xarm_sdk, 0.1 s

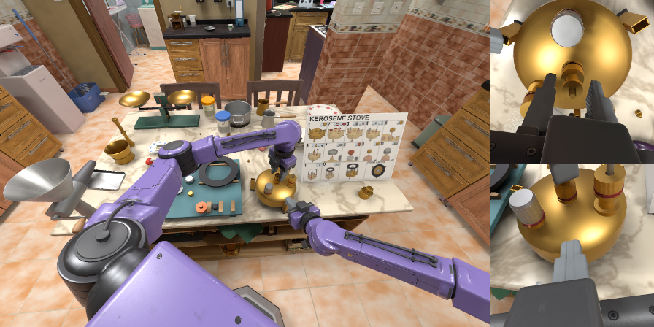R 489 71 94, 56 66 -50, 77 -64 1, 0. L 555 150 138, 1 0 -100, 43 90 1, 36. Base. Head 31 49. Camera 114 39 701, 56 34 -75, 51 -86 0
right.set_servo_cartesian([489.0, 70.5, 93.9, 178.8, -60.2, 51.2])
right.set_gripper_position(0)
left.set_servo_cartesian([555.4, 150.2, 138.5, 179.7, 0.2, 154.8])
left.set_gripper_position(326)
base.move(0.0, 0.0, 0.0)
head.move(31.0, 49.0)

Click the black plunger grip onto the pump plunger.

right.set_servo_cartesian([490.2, 70.9, 83.9, 179.1, -59.0, 50.9])
left.set_servo_cartesian([529.2, 172.8, 161.3, 179.8, 0.0, 154.8])
head.move(30.9, 49.0)
